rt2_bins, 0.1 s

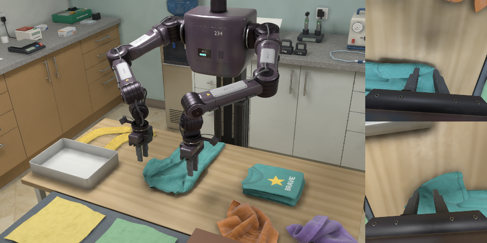R 544 -141 94, 4 0 -100, -100 1 -4, 30. L 565 97 101, 4 0 -100, 100 -1 4, 31. Base. Camera 1670 667 985, -77 -42 -47, -45 89 -5

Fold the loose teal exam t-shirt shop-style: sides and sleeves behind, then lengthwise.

0 119 120 129 128 130 128 184 123 134 130 128 130 128 184 128 128 128
